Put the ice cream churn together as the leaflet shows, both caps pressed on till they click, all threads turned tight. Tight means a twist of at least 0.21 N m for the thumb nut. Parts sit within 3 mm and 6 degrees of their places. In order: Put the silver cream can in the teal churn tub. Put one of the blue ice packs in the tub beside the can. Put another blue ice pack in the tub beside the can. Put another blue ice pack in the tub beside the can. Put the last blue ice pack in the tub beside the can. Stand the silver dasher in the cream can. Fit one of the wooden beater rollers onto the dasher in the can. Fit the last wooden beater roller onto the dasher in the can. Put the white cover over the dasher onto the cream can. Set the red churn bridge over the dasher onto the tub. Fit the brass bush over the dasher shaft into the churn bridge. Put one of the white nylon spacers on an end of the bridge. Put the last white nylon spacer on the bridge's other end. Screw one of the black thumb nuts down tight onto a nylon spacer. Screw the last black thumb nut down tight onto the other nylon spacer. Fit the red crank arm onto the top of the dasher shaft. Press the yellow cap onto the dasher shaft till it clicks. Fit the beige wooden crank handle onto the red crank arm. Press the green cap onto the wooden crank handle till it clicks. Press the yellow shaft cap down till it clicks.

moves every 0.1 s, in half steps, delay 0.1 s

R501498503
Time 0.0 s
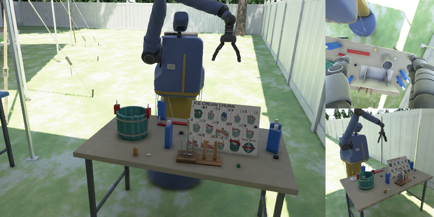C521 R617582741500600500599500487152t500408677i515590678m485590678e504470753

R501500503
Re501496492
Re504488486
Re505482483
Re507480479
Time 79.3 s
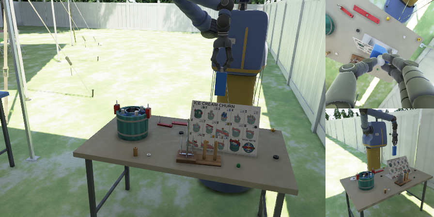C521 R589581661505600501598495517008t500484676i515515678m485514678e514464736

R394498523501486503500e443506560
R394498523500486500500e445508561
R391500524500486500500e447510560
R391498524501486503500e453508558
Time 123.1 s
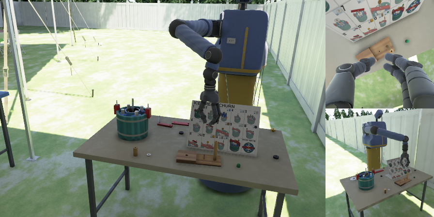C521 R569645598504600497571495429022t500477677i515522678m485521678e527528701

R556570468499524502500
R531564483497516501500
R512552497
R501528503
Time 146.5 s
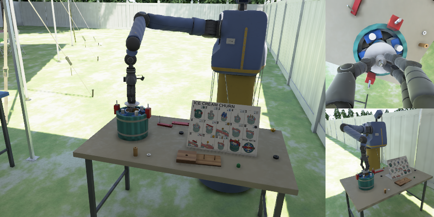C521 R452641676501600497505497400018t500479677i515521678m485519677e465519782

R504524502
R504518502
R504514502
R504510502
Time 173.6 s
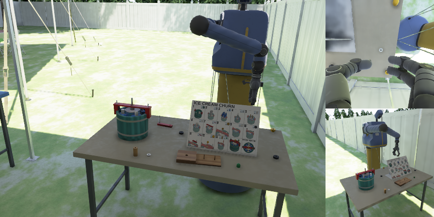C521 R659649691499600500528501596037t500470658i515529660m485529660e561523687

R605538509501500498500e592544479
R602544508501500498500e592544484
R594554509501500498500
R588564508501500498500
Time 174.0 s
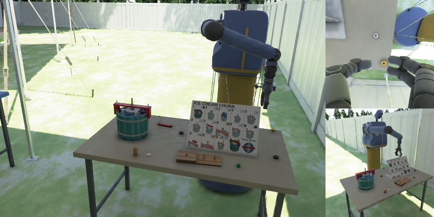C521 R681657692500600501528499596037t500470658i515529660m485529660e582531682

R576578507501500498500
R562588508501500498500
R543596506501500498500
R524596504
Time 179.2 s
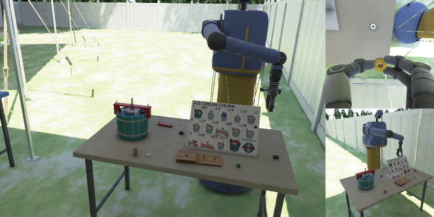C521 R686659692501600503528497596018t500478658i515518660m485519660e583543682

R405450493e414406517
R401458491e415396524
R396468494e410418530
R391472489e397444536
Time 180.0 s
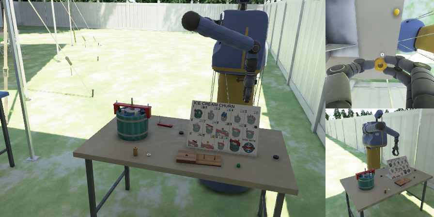C521 R642643688501600503528497596018t500478658i515518660m485519660e543516695

R392480492e405478557
R394482493e408482560
R393480490e411484564
R393480490e414482567
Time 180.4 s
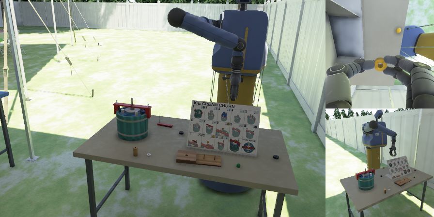C521 R619640686501600503528497596018t500478658i515518660m485519660e522511707

R394482493
R394482493
R392480492
R395480491e434486571
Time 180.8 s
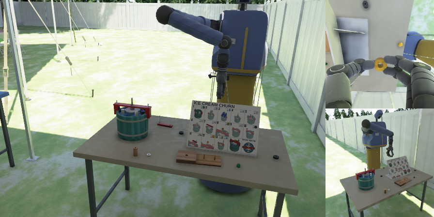C521 R595636684501600503528497596018t500478658i515518660m485519660e504508722

R393480490e437486573
R393478490e442488573
R391480494i500489494e446494573
R392480492e452496569
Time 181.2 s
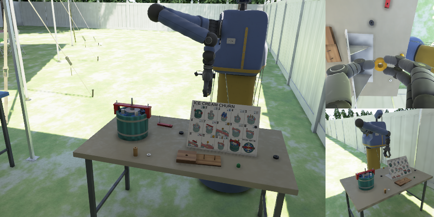C521 R572633682501600503528497596018t500478658i515518660m485519660e490505737

R393480490e455496568
R392480492502500501500e462496562
R392480492e465496561
R393480490e469498556
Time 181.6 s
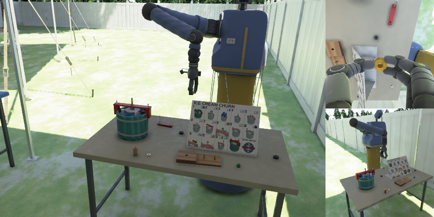C521 R549629680502600503528496596018t500478658i515518660m485518660e481503752

R392480492e472498553
R392478492e476498549
R392478492e477502547
R395480491e484500537
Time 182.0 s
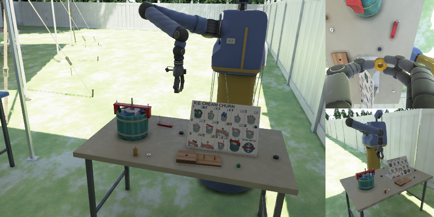C521 R525625678502600504528496596018t500478658i515518660m485518660e475502764

R395480491
R395480491
R394482493
R392484492e494500515
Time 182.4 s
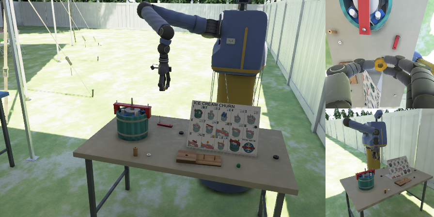C521 R502622676502600504528496596018t500478658i515518660m485518660e471502772

R392488492e497500507
R393492490e499506497
R393500490e500510496
R398516492
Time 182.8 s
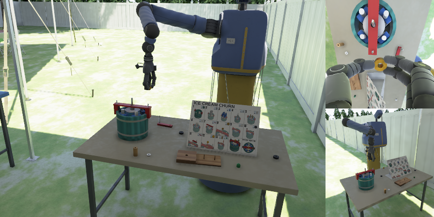C521 R478620673502600504528496596018t500478658i515518660m485518660e470502775

R409534493
R443544495e496542483
R475546498
R497532501
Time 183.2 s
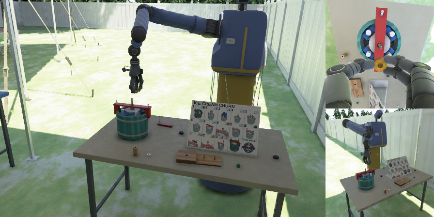C521 R459626672502600504528496596018t500478658i515518660m485518660e470507773

hold
R505498502
hold
hold
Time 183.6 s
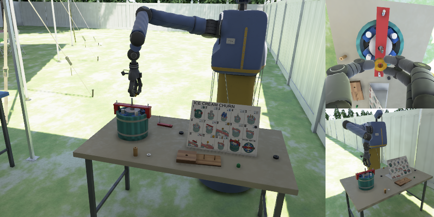C521 R458631672501600503528497596018t500478658i515518660m485518660e469509772

hold
hold
hold
R506494501
hold
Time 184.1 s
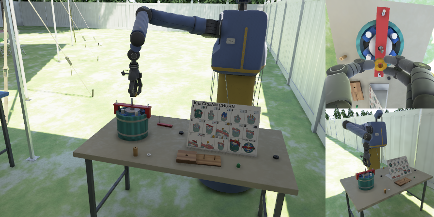C521 R458631672501600503528497596018t500478658i515518660m485518660e469510772

hold
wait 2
R498498504
R493498506
R492498508
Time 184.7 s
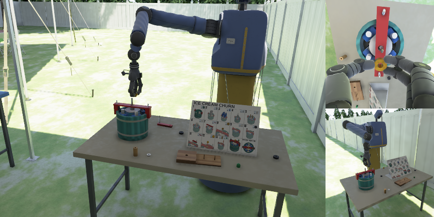C521 R458631672501600503528497596018t500478658i515518660m485518660e469510772

R492498508
R492500508
R492500508
R493500506
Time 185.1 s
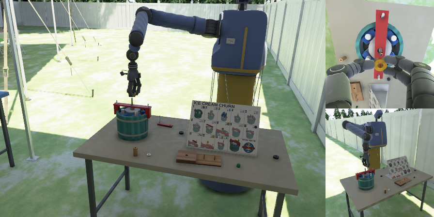C521 R456632673501600503528497596018t500478658i515518660m485518660e469510773

R493498506
R492498508
R495500507
R500504504
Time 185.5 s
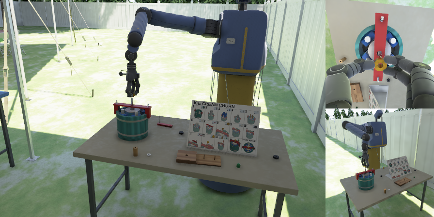C521 R454633674501600503528497596018t500478658i515518660m485518660e468511774

R504508502
R504508502
R502508501
R502508501
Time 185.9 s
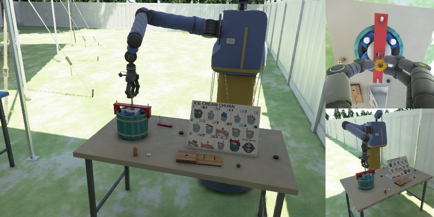C521 R453635674501600503528497596018t500478658i515518660m485518660e468512774

R504504502
hold
hold
R502506501
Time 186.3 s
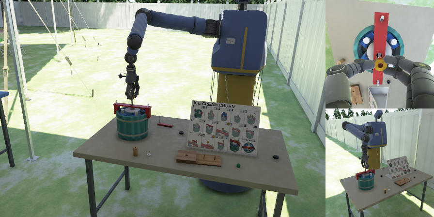C521 R453636674501600503528497596018t500478658i515518660m485518660e468513774

R500520500
R502528501
R503528499
R503524499
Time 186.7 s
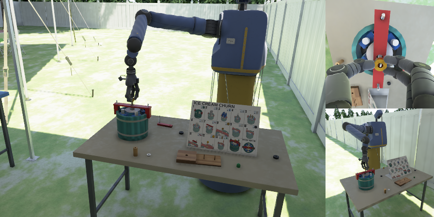C521 R453641674501600504528496596018t500478658i515518660m485518660e468515773

R503518499
R504508502
R504500502
hold
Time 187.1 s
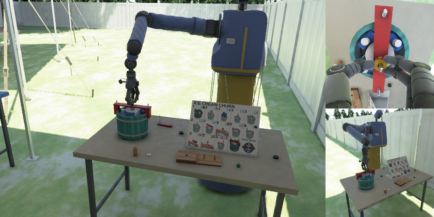C521 R453645674501600503528497596018t500478658i515518660m485518660e468517772

hold
R504496502
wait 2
R501498503
R500502504
R500506504
R501506503
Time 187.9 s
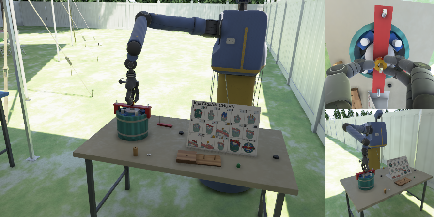C521 R453646674501600503528497596018t500478658i515518660m485518660e468518772

R502506501
R504504502
R504502502
hold
